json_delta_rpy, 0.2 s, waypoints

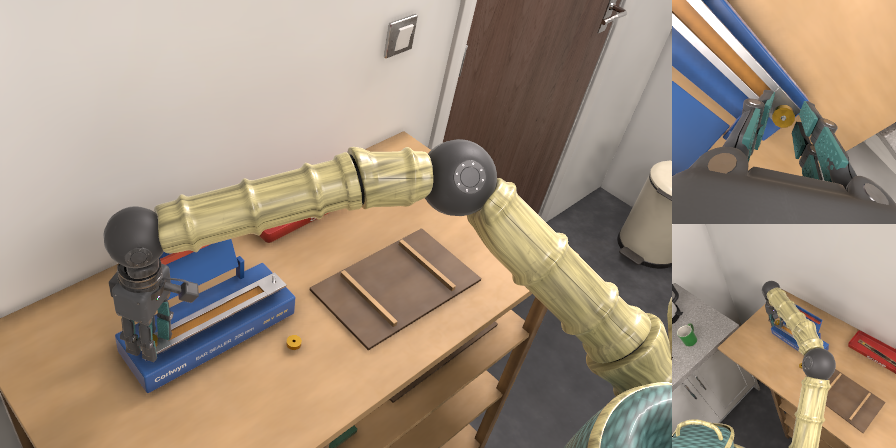R 830 186 102, 1 0 -100, -24 97 0, 36. Base. Camera 249 663 1054, 35 -64 -68, -83 -55 9

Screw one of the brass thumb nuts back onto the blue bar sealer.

{"arm": {"position": {"x": 0.2, "y": -0.1, "z": -1.3}, "rotation": {"roll": 0.0, "pitch": 0.0, "yaw": 27.5}}, "base": {"forward": 0.1, "left": 0.0, "turn_left": 0.0}}
